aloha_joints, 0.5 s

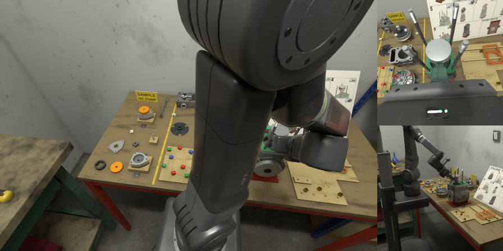R joints 56 9 114 58 44 84, 336 -234 1041, 71 1 -71, 1 -100 0, 0. Torso joints 474. Base. Head 9 46. Camera -90 11 1517, 69 11 -72, 15 -99 0
[0.972, 0.165, 1.997, 1.010, 0.767, 1.471, 0.00, 0.474, 0.000, 0.000, 0.000, 0.151, 0.800]

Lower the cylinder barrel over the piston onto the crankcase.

[1.055, 0.099, 2.038, 0.934, 0.910, 1.398, 0.00, 0.474, 0.000, 0.000, 0.000, 0.148, 0.798]
